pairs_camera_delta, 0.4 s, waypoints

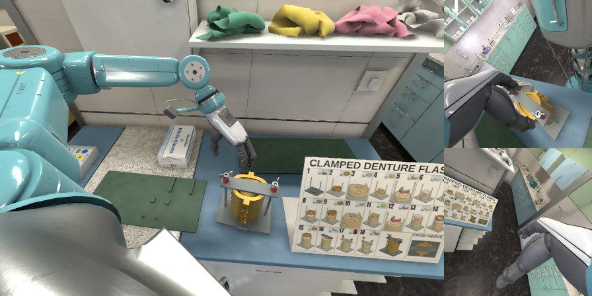R 505 211 -86, 0 72 70, 64 -54 55, 96, tips 15 -12 123, 21 106 124, 4 106 125. L 20 28 503, 1 72 70, -83 -38 40, 71, tips 15 -4 125, 24 -89 126, 7 -89 125. Base. Head 40 44. Camera 640, 0 -72 -70

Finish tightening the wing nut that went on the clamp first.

R: position x=+0 y=+0 z=+0 thumb thumb_x=+0 thumb_y=+0 thumb_z=+0 | L: position x=-95 y=-2 z=+21 rotation rx=+0.0 ry=-11.1 rz=-10.0 grip=+1 thumb thumb_x=+0 thumb_y=+0 thumb_z=+0 index index_x=+0 index_y=+0 index_z=+0 middle middle_x=+0 middle_y=+0 middle_z=+0 | base forward=+0 left=+0 turn_left=+0.0
